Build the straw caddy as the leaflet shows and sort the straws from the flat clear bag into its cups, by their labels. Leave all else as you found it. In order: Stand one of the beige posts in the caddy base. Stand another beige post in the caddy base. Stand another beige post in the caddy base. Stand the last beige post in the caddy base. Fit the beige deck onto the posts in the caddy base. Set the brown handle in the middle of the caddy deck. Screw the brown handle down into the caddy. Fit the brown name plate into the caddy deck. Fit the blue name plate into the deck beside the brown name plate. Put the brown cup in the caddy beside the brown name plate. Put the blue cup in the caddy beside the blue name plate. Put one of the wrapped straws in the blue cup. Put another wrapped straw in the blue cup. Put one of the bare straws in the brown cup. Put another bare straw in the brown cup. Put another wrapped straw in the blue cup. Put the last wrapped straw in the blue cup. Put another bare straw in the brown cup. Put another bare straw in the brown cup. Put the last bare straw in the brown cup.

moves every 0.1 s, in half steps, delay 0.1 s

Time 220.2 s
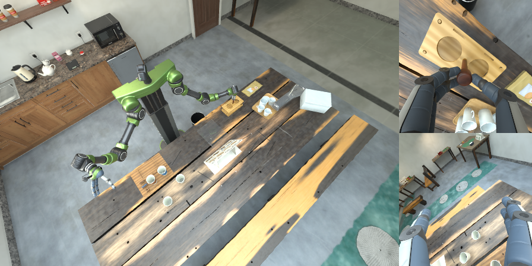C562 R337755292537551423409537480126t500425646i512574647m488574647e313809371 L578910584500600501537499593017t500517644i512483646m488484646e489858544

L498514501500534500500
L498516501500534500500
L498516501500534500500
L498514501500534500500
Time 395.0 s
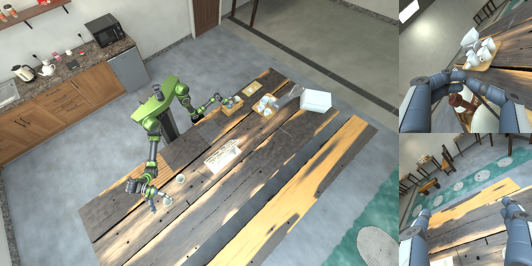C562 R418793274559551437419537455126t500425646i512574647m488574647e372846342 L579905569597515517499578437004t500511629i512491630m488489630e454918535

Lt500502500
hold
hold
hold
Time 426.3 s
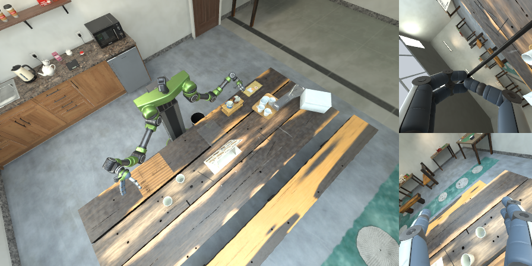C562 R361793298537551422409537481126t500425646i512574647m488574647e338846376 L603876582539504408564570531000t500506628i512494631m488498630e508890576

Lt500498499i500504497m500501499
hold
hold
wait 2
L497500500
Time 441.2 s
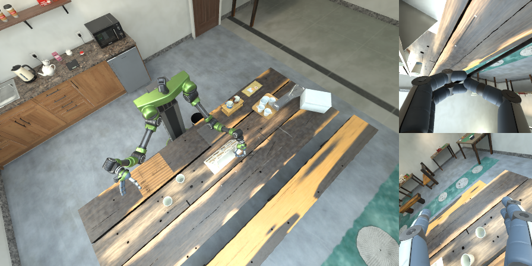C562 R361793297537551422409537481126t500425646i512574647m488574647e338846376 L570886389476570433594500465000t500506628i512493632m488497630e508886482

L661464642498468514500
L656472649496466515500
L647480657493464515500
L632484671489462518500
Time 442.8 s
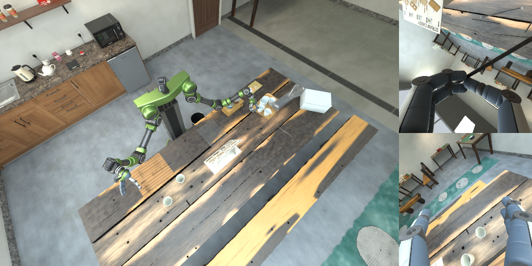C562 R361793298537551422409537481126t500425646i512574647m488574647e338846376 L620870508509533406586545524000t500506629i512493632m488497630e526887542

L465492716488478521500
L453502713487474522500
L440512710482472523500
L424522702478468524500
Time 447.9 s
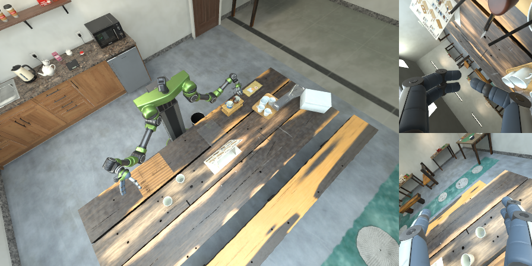C562 R361793298537551422409537481126t500425646i512574647m488574647e338846376 L597890575522538410556571544015t500516629i512485631m488485631e511890571

L554518327550534518500
L551524326553530515500
L548530326554528513500
L545530324556526509500
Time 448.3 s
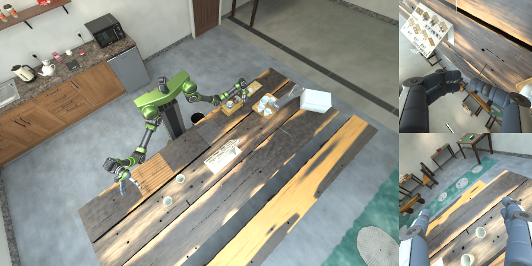C562 R362793298537551422409537481126t500425646i512574647m488574647e338846376 L605892551503561421558564551015t500516629i512485631m488485631e523886556

L541532322555524504500
L537530320556522499500
L531532319556522496500
L525530318560520491500
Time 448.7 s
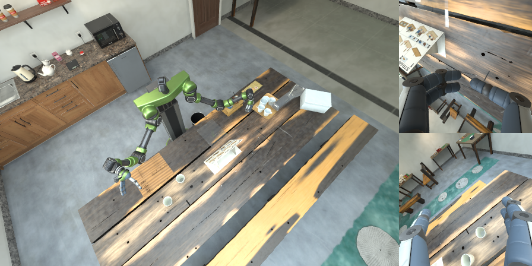C562 R361793298537551422409537481126t500425646i512574647m488574647e338846376 L612898523489582443563550560015t500516629i512485631m488485631e531882535

L523530317562520487500
L518530321560520481500
L513528332555520477500
L507524364542518477500
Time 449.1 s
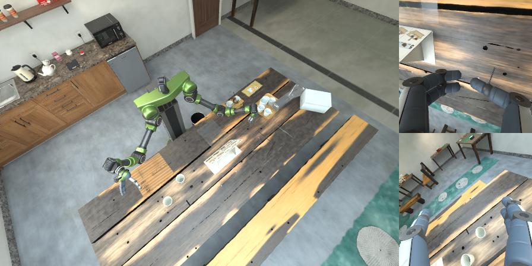C562 R361793298537551422409537481126t500425646i512574647m488574647e338846376 L617905491489597479573522564015t500516629i512485631m488485631e532876512

L502516402530514480500
L500508446
hold
hold
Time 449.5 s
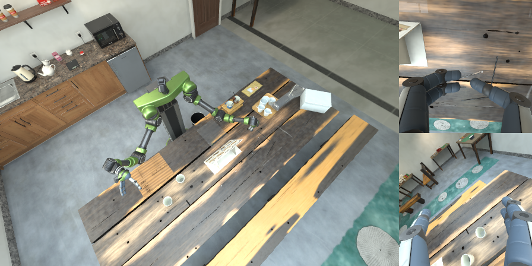C562 R361793297537551422409537481126t500425646i512574647m488574647e338847376 L618908472499600499580501560015t500516629i512485631m488485631e529873498

hold
hold
hold
B503502500
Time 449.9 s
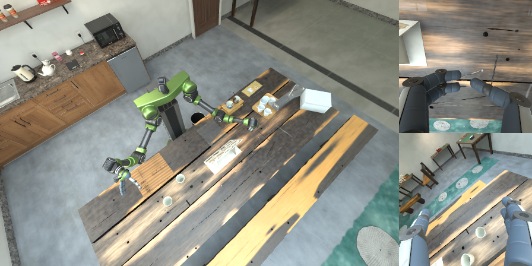C562 R361793298537551422409537481126t500425646i512574647m488574647e338846376 L618908471500600500580500560015t500516629i512485631m488485631e528873497

B512508500
B525516500
B536522501
B543527501
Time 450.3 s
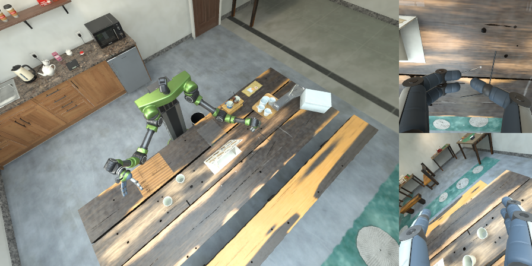C562 R366793296537551422409537481126t500425646i512574647m488574647e343846375 L624907469501600500580500560015t500516629i512485631m488485631e534873495

B544528501
B540526501
B532520501
B520512500
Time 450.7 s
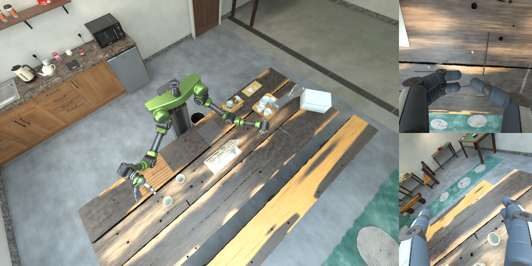C562 R391793287537552423409536481126t500425646i512574647m488574647e363846368 L646909462500600500580500560015t500516629i512485631m488485631e553873489

hold
hold
hold
hold
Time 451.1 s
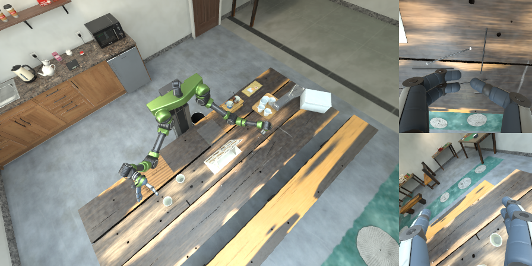C562 R392792287537551422409537481126t500425646i512574647m488574647e368847366 L649908461500600500580500560015t500516629i512485631m488485631e558874487

hold
hold
hold
hold
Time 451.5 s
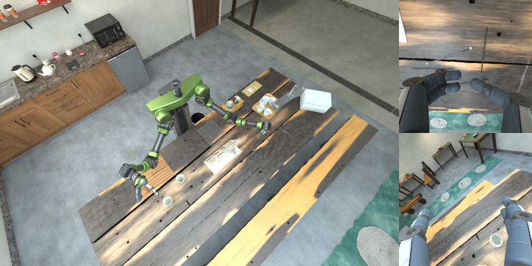C562 R392793287537551423409537481126t500425646i512574647m488574647e368847366 L649908461500600500580500560015t500516629i512485631m488485631e558873487

hold
hold
hold
hold
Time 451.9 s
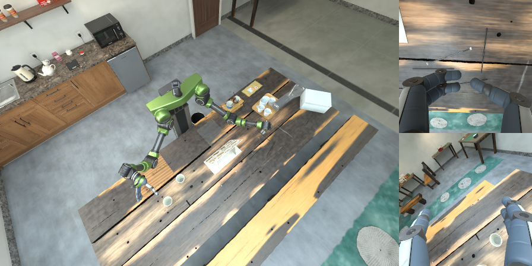C562 R392793287537551422409537481126t500425646i512574647m488574647e368846366 L648908461500600500580500560015t500516629i512485631m488485631e558873487

hold
R501500504 L500502503
R498508504e503510498 L498508504e502506499
R498522504e503524498 L498522504e502520499
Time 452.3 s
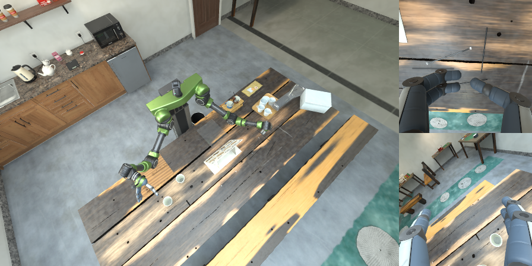C562 R392793287537551422409537481126t500425646i512574647m488574647e368847366 L648908461500600500580500560015t500516629i512485631m488485631e558873487

R498538504e503540498 L500540503e502536499
R500554503e504556499 L500556503e502548499
R500564503e504564502 L501566502e499554498
R500562503e503564500 L500564503e499554498
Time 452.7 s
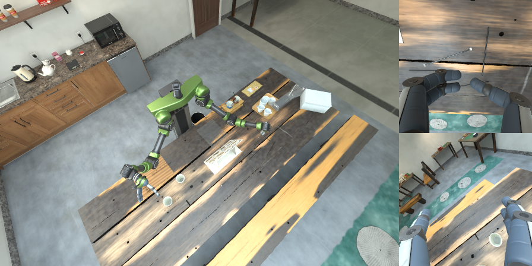C562 R392798287537551422409537481126t500425646i512574647m488574647e368852366 L648914461500600500580500560015t500516629i512485631m488485631e558878487

R500558503e504560499 L500560503e500554497
R501554504e504556499 L500554503e502554499
R501554504e503556498 L500554503e502554499
R501556504e504558499 L498556501e502554499
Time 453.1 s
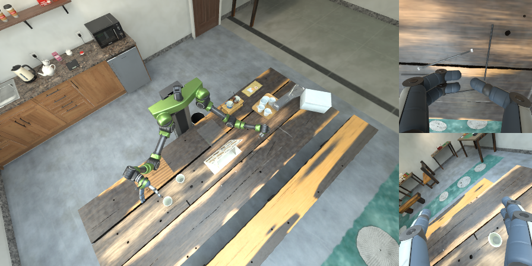C562 R392810287537551422409537481126t500425646i512574647m488574647e368862366 L648925461500600500580500560015t500516629i512485631m488485631e558888487

R500554503e504556499 L498556501e502552499
R500552503e502554499 L498554501e502552499
R500554503e503556498 L500554503e502552499
R498552504e503556498 L500554503e502552499
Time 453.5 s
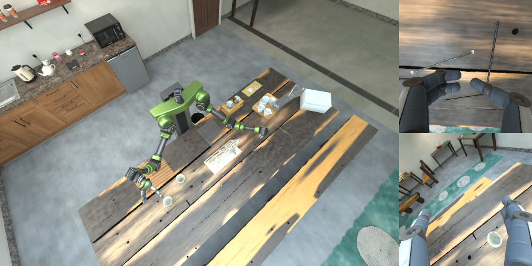C562 R392819287537551422409537481126t500425646i512574647m488574647e368871366 L648934461500600500580500560015t500516629i512485631m488485631e558897487

R500552503e503554498 L500552503e502552499
R500544503e503548498 L500546503e503550498
R500532503e502536496 L500534503e503542498
hold
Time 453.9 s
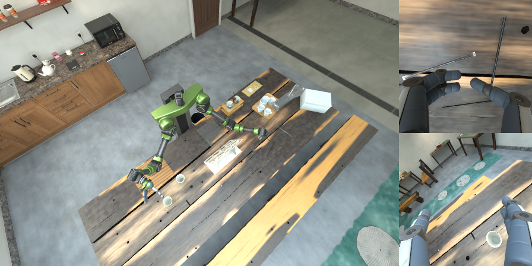C562 R392826287537551422409537481126t500425646i512574647m488574647e368880366 L648942461500600500580500560015t500516629i512485631m488485631e558906487

hold
R499500506
hold
hold
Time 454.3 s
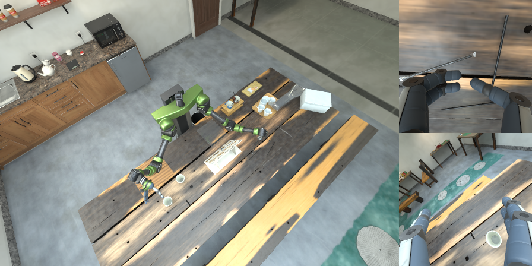C562 R392828287537551422409537481126t500425646i512574647m488574647e368882366 L648944461500600500580500560015t500516629i512485631m488485631e559909487

hold
L502510499
L503518498
R500498503 L505522496
L505520496
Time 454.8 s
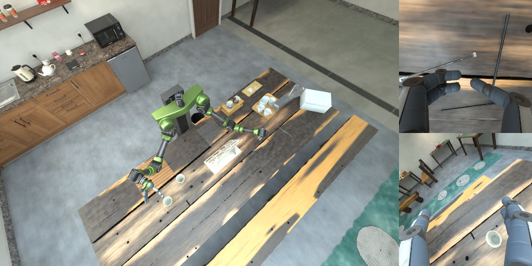C562 R392829287537551422409537481126t500425646i512574647m488574647e368882366 L649944461500600500580500560015t500516629i512485631m488485631e559909487

hold
hold
hold
hold
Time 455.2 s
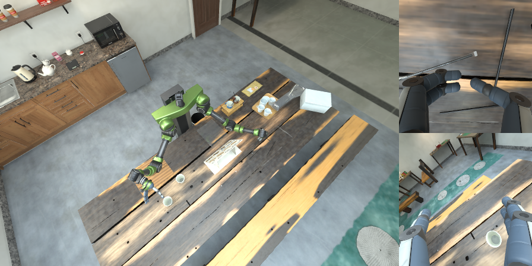C562 R392829287537551422409537481126t500425646i512574647m488574647e368882366 L649948460500600500580500560015t500516629i512485631m488485631e559909486

L494516512
L487532519
L481552529
L480560530
L485560523
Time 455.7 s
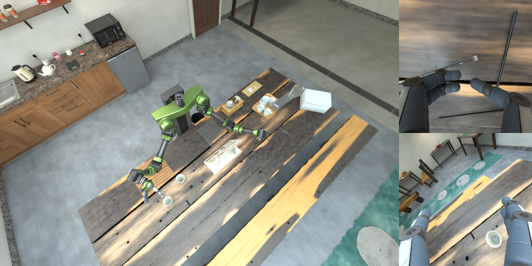C562 R392829287537551422409537481126t500425646i512574647m488574647e368882366 L648951462500600500580500560015t500516629i512485631m488485631e557912488

L491552514
L498536507
L498526504
hold
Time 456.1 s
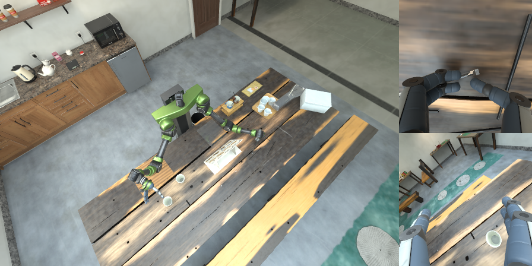C562 R392829287537551422409537481126t500425646i512574647m488574647e368882366 L646960465500600500580500560015t500516629i512485631m488485631e554917490

hold
L500508503501500502500
hold
Lm500499502
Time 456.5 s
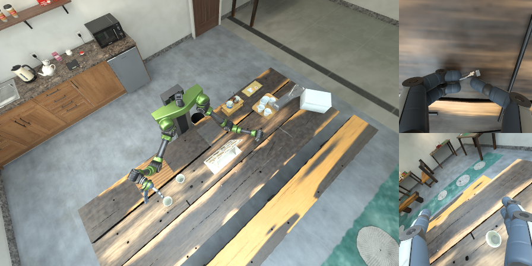C562 R391829287537551422409537481126t500425646i512574647m488574647e368882366 L646961465500600500580500560014t500516629i512485630m488486629e554917490

hold
hold
L500506503500512500500t500495500i500504501m500503502
L500506503500524500500
L500506503500534500500t500495500i500504501m500504501
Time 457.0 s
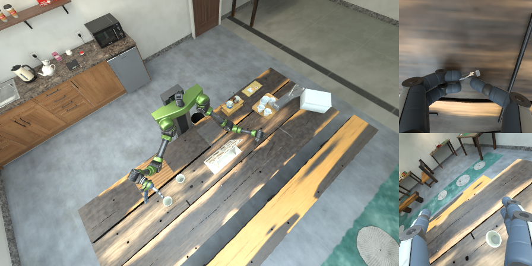C562 R392829287537551422409537481126t500425646i512574647m488574647e368882366 L646961465500600500580500559012t500515629i512485630m488487630e554917490

L500508503500538500500t500495500i500504501m500504501
L500508503500540500500t500495500i500505500m500504501
L498506504500540500500t500495500i500506499m500503501
L499506506500530500500i500506499
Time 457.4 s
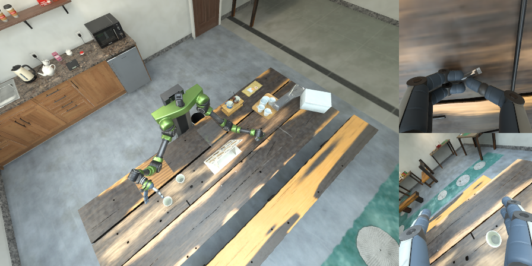C562 R392829287537551422409537481126t500425646i512574647m488574647e368882366 L646961465500600500590500543000t500509629i512489632m488494629e553920492

Lt500499500i500502499m500498502
Lt500498498i500503497m500499500
L500506503t500497498i500504497
L500500503m500500501
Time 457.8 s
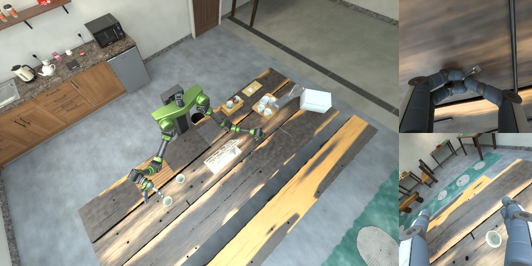C562 R391829287537551422409537481126t500425646i512574647m488574647e368882366 L646961465500600500595500531000t500507630i512490632m488496629e552922493

L500490503
L500474503
L500454503
L500436503
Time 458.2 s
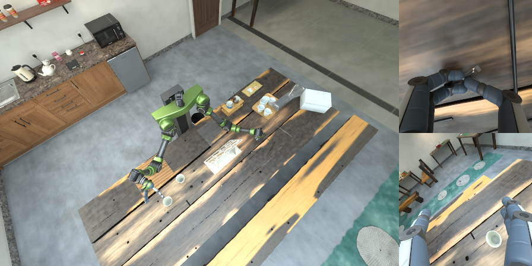C562 R392829287537551422409537481126t500425646i512574647m488574647e368882366 L646961465500600500595500531000t500507629i512489632m488497629e552922493

L498428501
L500434503
L500446503
L500466503
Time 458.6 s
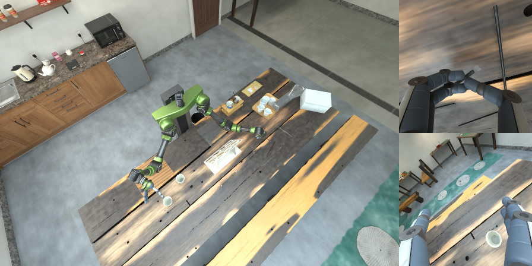C562 R392829287537551422409537481126t500425646i512574647m488574647e368882366 L646950465500600500595500531000t500506629i512490631m488496629e553919492

hold
hold
hold
hold
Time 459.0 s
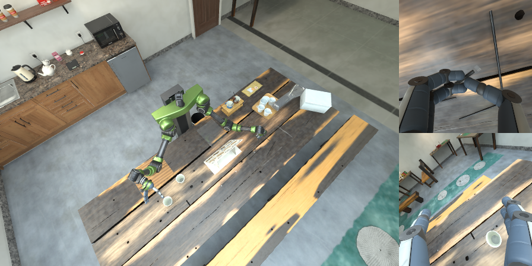C562 R392829287537551422409537481126t500425646i512574647m488574647e368882366 L646946465500600500595500531000t500506629i512490631m488496629e554918492

L498492501488492501500
L496482501477482502500
L492462499455466506500
L488448497438452510500
L485436496425442516500
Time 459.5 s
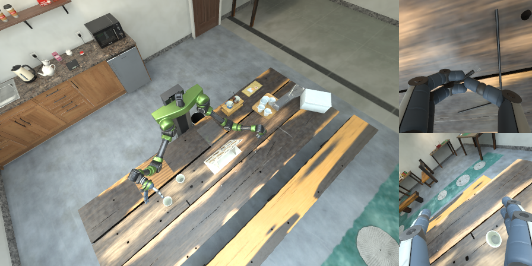C562 R392829287537551422409537481126t500425646i512574647m488574647e368882366 L646944464499599490592505538000t500506629i512490631m488496629e555918494

L483432497418436520500
L482430496418436523500
L482430496417436526500
L482430493417436529500
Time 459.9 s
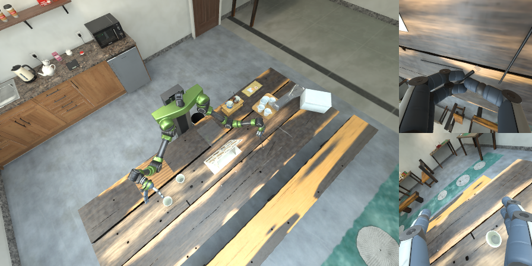C562 R392829287537551422409537481126t500425646i512574647m488574647e368882366 L643933462501586449574534558000t500506629i512490631m488496629e556920502

L481430494416436531500
L478428494417438536500
L476424495418440537500
L475420493419442542500
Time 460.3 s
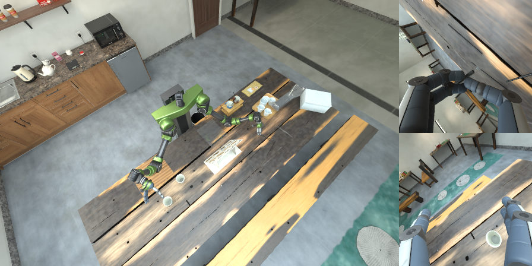C562 R392829287537551422409537481126t500425646i512574647m488574647e368882366 L640921460514556418544570556000t500506629i512490631m488496629e554925509

L475420493419444545500
L474418494421446551500
L474418494423448554500
L472416496426450562500
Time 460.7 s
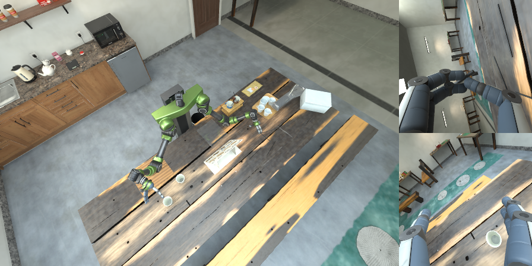C562 R392829287537551422409537481126t500425646i512574647m488574647e368882366 L637909459531526409514594532000t500506629i512490631m488496629e549930514

L469414495428452565500
L468412496429456569500
L466410498429458569500
L466410500429462569500
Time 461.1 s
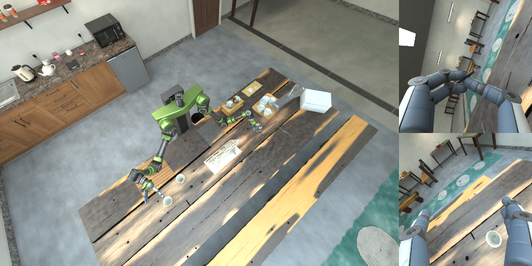C562 R392829287537551422409537481126t500425646i512574647m488574647e368882366 L633893457554502416474595485000t500506629i512490631m488496629e545934515

L468412501434466566500
L474430502446476555500
L480448503460484540500
L487472502475492523500
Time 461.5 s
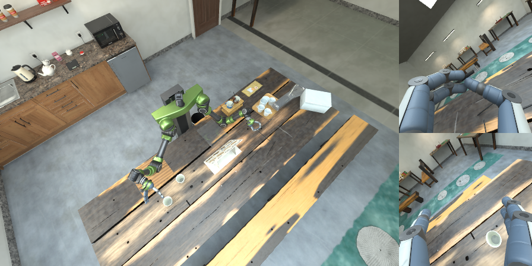C562 R392829287537551422409537481126t500425646i512574647m488574647e368882366 L629881457569497428451572450000t500506629i512490631m488496629e543935514

L494486502
hold
hold
hold
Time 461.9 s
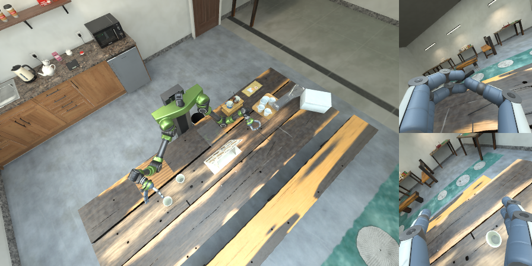C562 R392829287537551422409537481126t500425646i512574647m488574647e368882366 L627876457573497432445557439000t500506629i512490631m488496629e543935514

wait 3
L501500504
hold
hold
B499499503
B495494512
B489488526
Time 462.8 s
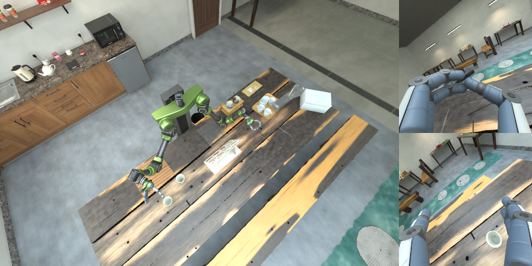C562 R393829287537551423409537481126t500425646i512574647m488574647e368882365 L627876459574497432445557438000t500506629i512490631m488496629e543935514

B484481541
B480475553
B476469563
B473466571
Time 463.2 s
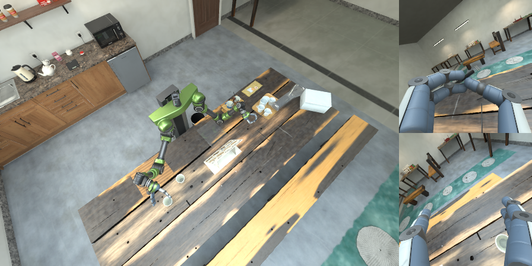C562 R409828284547551428412537469126t500425646i512574647m488574647e374882360 L620876484581497442454557432000t500506629i512490631m488496629e532935526

B471463576
B471462579
B471462578
B472464575
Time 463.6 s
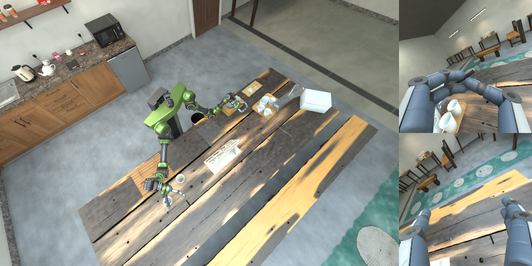C562 R438828284561551440421537451126t500425646i512574647m488574647e387882350 L600876525592497461470557424000t500506629i512490631m488496629e506935546

B474467569
B478472560
B482477549
B486483536
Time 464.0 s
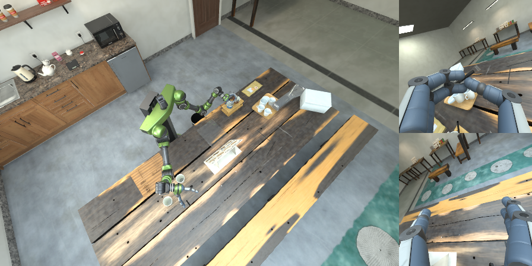C562 R460829287571551451431537438126t500425646i512574647m488574647e401882344 L578875552597497477483557420000t500506629i512490631m488496629e478935560

B491490523
hold
hold
hold
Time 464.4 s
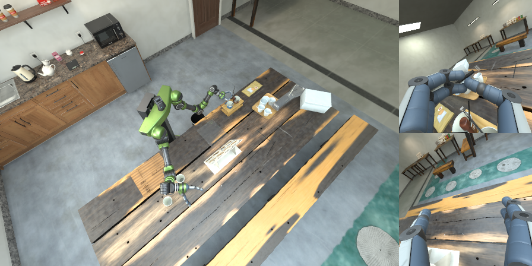C562 R469829290574551456435537433126t500425646i512574647m488574647e406882342 L568876563599497484489557418000t500506629i512490631m488496629e468935563

hold
hold
hold
hold
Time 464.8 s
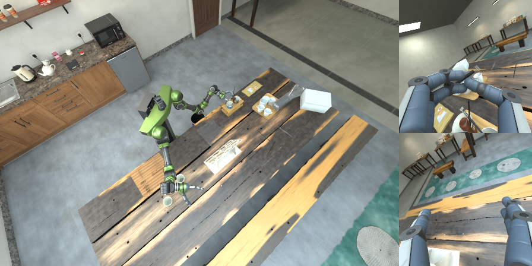C562 R470829291574551456435537433126t500425646i512574647m488574647e406882343 L569876563599497484489557418000t500506629i512490631m488496629e468935563

hold
L494492502493496510500
L488484504484492522500
L482474503468482541500
